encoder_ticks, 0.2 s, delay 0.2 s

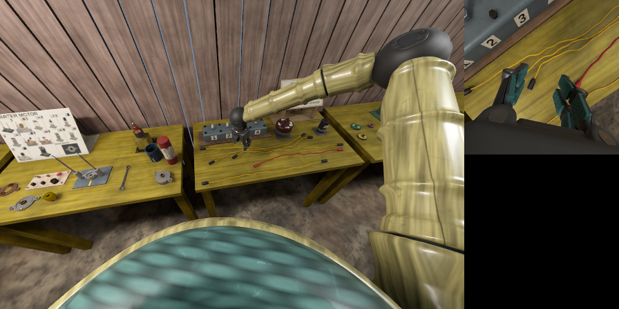R joints 112 13 51 103 86 56 122, 737 53 921, 28 -7 -96, -53 -85 -9, 59. Torso joints 704. Base. Camera 126 12 1548, 63 10 -77, 16 -99 0
3317,2193,2628,3225,3027,2684,3439,59,704,0,0,2048

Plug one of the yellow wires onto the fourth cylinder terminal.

3234,2194,2673,3114,3195,2709,3334,59,704,0,0,2048
